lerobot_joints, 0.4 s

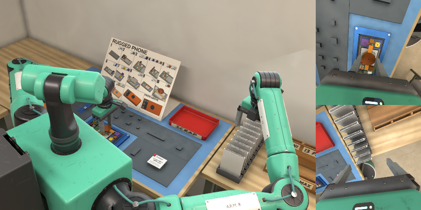R joints 89 37 -64 85 -93 115 -133, 647 -246 238, 0 0 -100, 0 -100 0, 110. L joints 81 71 -84 134 86 -90 -16, 406 302 55, 0 0 -100, -98 -18 0, 41. Torso joints 530. Base. Camera -246 -593 996, 59 54 -60, 70 -72 5
{"right_j1.pos": 89.3, "right_j2.pos": 37.1, "right_j3.pos": -64.1, "right_j4.pos": 84.7, "right_j5.pos": -93.2, "right_j6.pos": 115.3, "right_j7.pos": -133.2, "right_grip.pos": 100, "left_j1.pos": 81.3, "left_j2.pos": 71.0, "left_j3.pos": -84.2, "left_j4.pos": 134.2, "left_j5.pos": 86.1, "left_j6.pos": -90.3, "left_j7.pos": -16.4, "left_grip.pos": 38, "t1.pos": 529.8, "forward.pos": 0.0, "left.pos": 0.0, "turn_left.pos": 0.0}

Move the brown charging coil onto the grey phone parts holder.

{"right_j1.pos": 89.1, "right_j2.pos": 37.2, "right_j3.pos": -64.2, "right_j4.pos": 85.0, "right_j5.pos": -93.3, "right_j6.pos": 115.0, "right_j7.pos": -133.1, "right_grip.pos": 100, "left_j1.pos": 82.8, "left_j2.pos": 55.1, "left_j3.pos": -84.1, "left_j4.pos": 126.3, "left_j5.pos": 86.5, "left_j6.pos": -92.5, "left_j7.pos": -8.5, "left_grip.pos": 32, "t1.pos": 533.0, "forward.pos": 0.0, "left.pos": 0.0, "turn_left.pos": 0.0}
